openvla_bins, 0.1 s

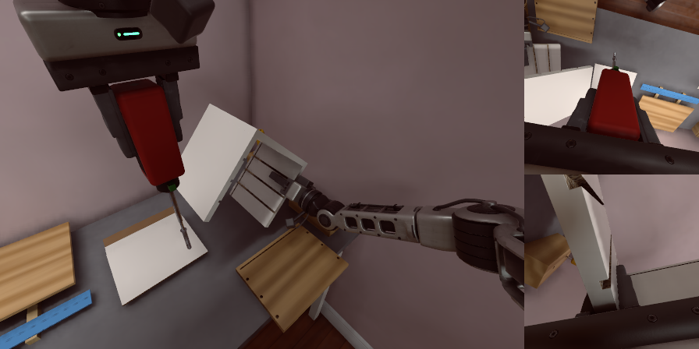R 42 7 692, -65 -46 61, -56 -24 -79, 15. L -124 -43 251, -10 71 70, -77 39 -51, 42. Base. Head -10 38. Camera 1352, 0 -79 -61

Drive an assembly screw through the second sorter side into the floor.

131 127 129 137 135 120 0 128 128 128 128 128 128 73 128 128 128 128 128
